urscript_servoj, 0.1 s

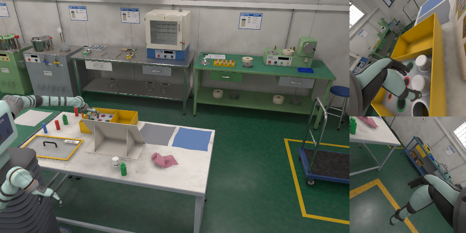R joints 12 15 5 129 61 -130 55, 408 -269 235, 0 0 -100, 100 0 0, 81, tips 13 -10 103, 18 89 104, 3 90 105. L joints -15 66 10 73 71 -49 32, 313 709 126, 0 1 -100, -80 -60 0, 55, tips 13 -6 104, 18 -73 105, 3 -73 105. Torso joints 371. Base. Camera 1021 -1142 1232, -2 86 -50, 100 3 1
servoj([0.2160, 0.2638, 0.0934, 2.2588, 1.0681, -2.2635, 0.9625]) # right
rq_move(0) # right
set_thumb([0.013, -0.010, 0.103]) # right
set_index([0.018, 0.089, 0.104]) # right
set_middle([0.003, 0.090, 0.105]) # right
servoj([-0.2628, 1.1547, 0.1777, 1.2770, 1.2391, -0.8468, 0.5529]) # left
rq_move(81) # left
set_thumb([0.013, -0.006, 0.104]) # left
set_index([0.018, -0.073, 0.105]) # left
set_middle([0.003, -0.073, 0.105]) # left
set_torso([0.371])
set_base([0.000, 0.000, 0.0000])

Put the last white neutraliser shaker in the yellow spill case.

servoj([-0.4672, 1.1869, 0.2905, 1.4742, 1.2266, -0.8655, 0.6769]) # left
rq_move(73) # left
set_thumb([0.013, -0.004, 0.104]) # left
set_index([0.018, -0.075, 0.105]) # left
set_middle([0.003, -0.075, 0.105]) # left
